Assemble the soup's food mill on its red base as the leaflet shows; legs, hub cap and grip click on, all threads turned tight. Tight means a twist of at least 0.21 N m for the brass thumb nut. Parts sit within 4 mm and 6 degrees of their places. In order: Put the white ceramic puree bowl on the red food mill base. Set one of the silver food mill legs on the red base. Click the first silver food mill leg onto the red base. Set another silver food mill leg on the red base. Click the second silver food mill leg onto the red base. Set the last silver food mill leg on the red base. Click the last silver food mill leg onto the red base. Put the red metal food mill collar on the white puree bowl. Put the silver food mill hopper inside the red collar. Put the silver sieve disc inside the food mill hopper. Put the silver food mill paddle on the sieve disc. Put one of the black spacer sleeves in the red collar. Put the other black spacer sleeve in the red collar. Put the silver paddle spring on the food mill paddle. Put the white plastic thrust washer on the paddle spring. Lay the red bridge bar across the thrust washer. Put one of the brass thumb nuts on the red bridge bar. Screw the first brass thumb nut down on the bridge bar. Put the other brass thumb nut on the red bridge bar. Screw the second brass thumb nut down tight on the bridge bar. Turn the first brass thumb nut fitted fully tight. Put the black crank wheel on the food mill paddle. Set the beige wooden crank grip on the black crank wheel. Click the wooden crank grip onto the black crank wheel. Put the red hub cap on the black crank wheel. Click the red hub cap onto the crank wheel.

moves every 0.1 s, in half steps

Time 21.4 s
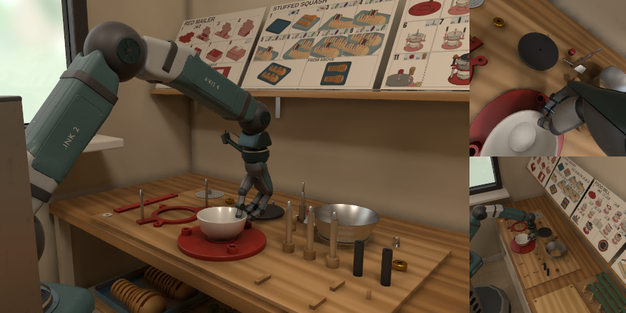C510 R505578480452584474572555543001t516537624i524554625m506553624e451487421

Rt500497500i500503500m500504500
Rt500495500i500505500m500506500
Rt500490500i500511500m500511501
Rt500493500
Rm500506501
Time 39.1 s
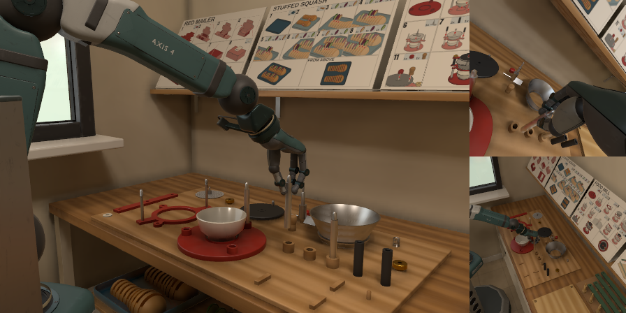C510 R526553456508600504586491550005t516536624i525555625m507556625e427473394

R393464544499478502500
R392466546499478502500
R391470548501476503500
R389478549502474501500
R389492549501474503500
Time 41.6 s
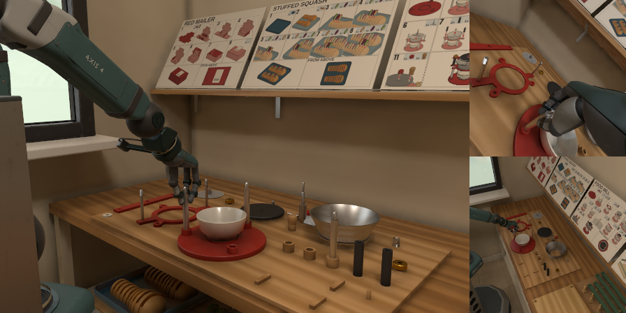C510 R471567477505600507555492583005t516536624i525555625m507556625e413472385

Rt501511496i498495498m499494497
Rt500504499i499498499m500498499
Rt500499500i500501500m500501500
Rt500497500i501503500m500503500
Rt500495500i500505500m500505500
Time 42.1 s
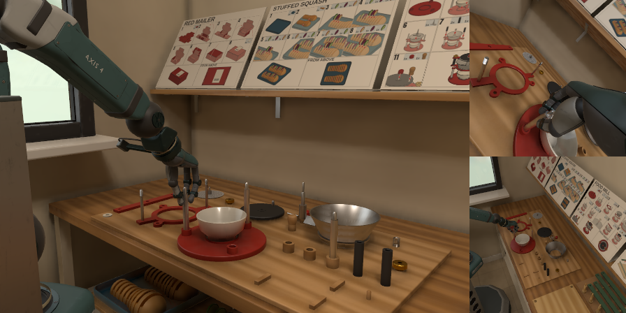C510 R471567477505600507555492583008t516534624i525557625m507557625e413472385

Rt500494500i500507500m500507500
Rt500497500i499505500
Rm500503500
R500498500t499501500
R500486500
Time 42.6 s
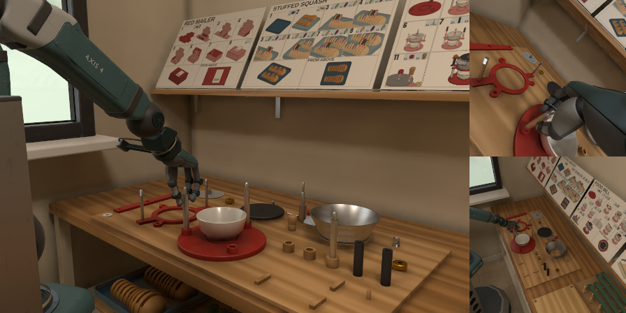C510 R471567477504600507555492583019t516529624i524564625m507564625e413472385

R499474497
R499472497
R500476500
R499486502
hold
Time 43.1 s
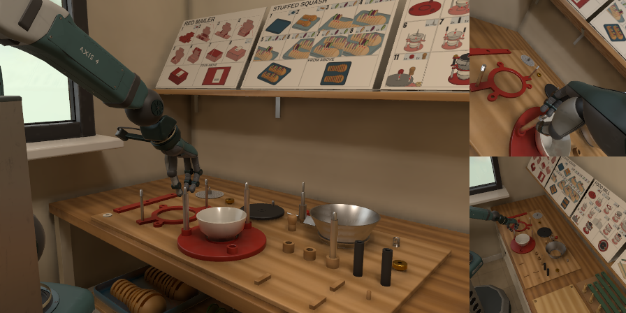C510 R470561477505600507555492583019t515530624i524564625m507564625e411472382

R500500500
Rt500504500i500496500m500495500
hold
Rt500504500i500495500m500495500
Rt500504500i500495500m500495500
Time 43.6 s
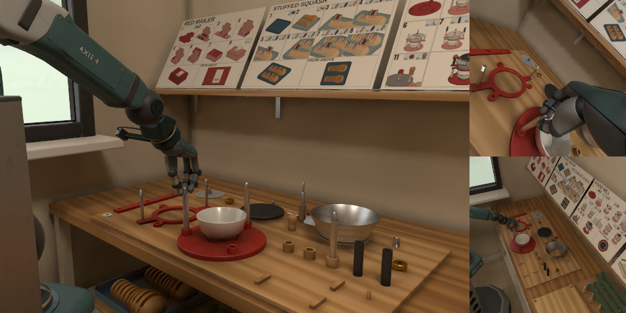C510 R470561477504600507555492583010t515534624i524559625m507559625e411472382

Ri500495500m500495500
Rt500503500i500495500m500495500
Rt500504500i500495500m500495500
Ri500495500m500495500
Rt500502499i499499499m500499499
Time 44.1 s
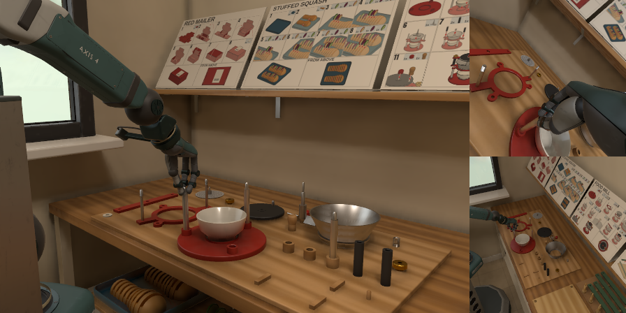C510 R470560477505600507555492583000t515537625i524552626m507553626e411472382

Rt500505498i499499499m499499498
R500502500
R500506500t500507498i500497499m500496499
R498512499
R499516497500500500500
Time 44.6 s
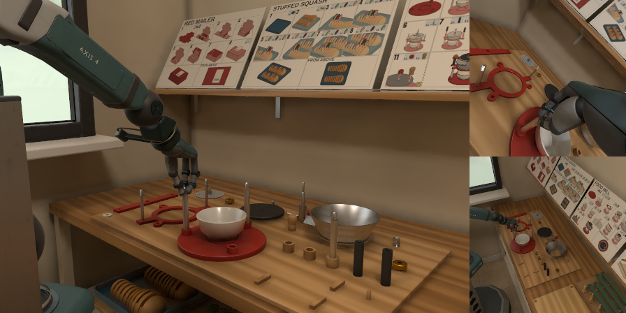C510 R470561477505600507555491583000t516538624i524551625m506552624e411472382

R499522497
R498526499
R498528499i499499500
R496528498
R496528498
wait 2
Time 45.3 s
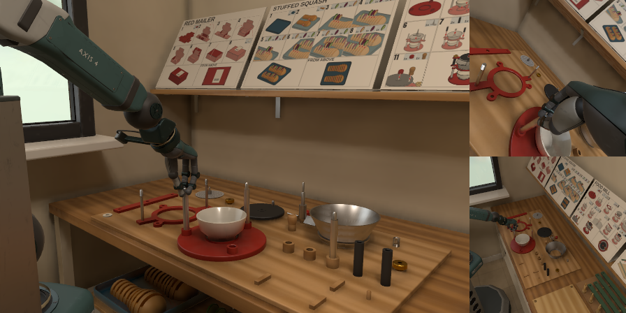C510 R471562477506600508555490583000t516538624i523551625m506550623e411472382

R498514499
R497502501
R499500502t500502499i500502500m500503501
Rt499495500i501509500m500509501
Rt499491501i501510500m500513502
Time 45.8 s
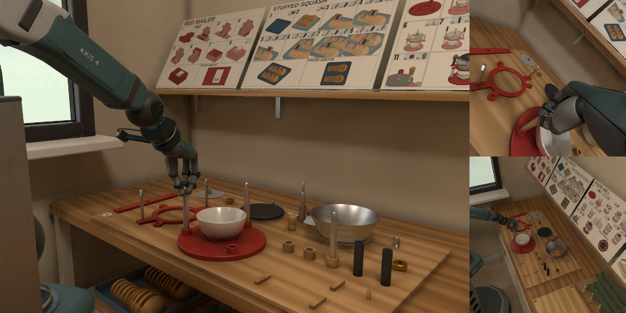C510 R470561477505600507555492583001t516538624i524554625m506553624e411472382

Rt499490501i501511500m500513502
Rt500494500i500507500m500511501
Rt500497500i499503500m500504500
Rm500499500
R500496500t500497500i500503500m500501500
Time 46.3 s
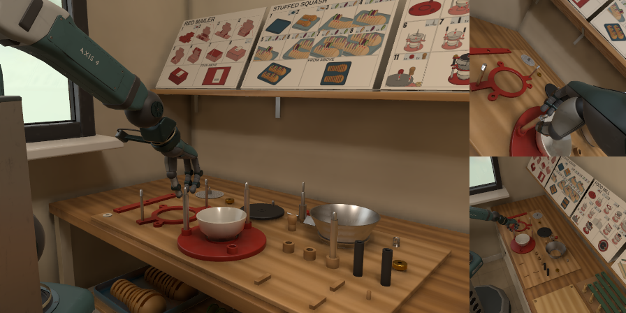C510 R470562477505600507555492583022t515529624i524565625m506566625e411472382

R500482500
R506470496500502500500i500502500
R530472486500508500500
R555480478500516500500
R580488464500522500500
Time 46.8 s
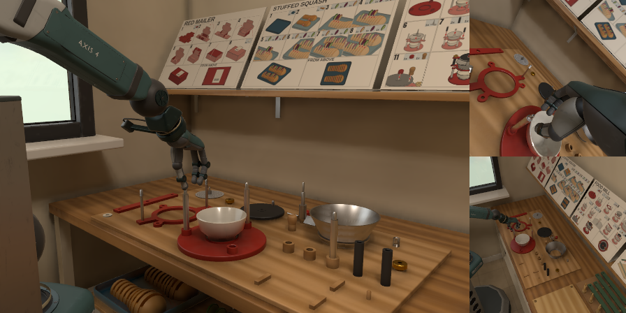C510 R476556475505600507561492579026t515526624i524567625m506567625e410472381

R600494453500528500500
R611496447500530500500
R618496445501530498500
R619494444499528497500
R617494443499526497500
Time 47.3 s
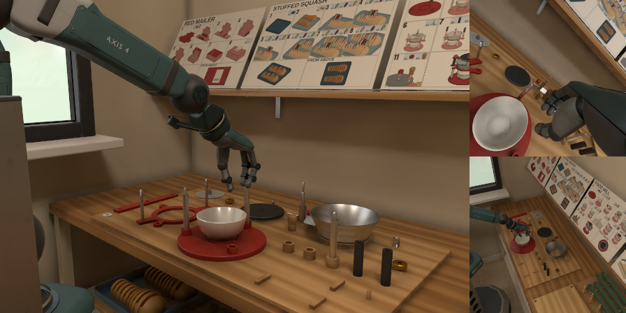C510 R505554462506600505579492560026t515526624i524567625m506567625e416472388

R617496443499526497500
R618496441501524498500
R618496441499522497500
R615496442499520497500
R604500448501518498500
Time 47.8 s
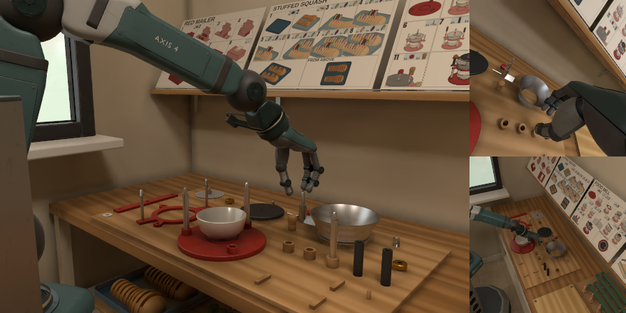C510 R533553449507600504590492544026t515526624i524567625m506567625e432474395

R591506454501516498500
R561518467501510498500
R532528481
R513520490500502500500
hold
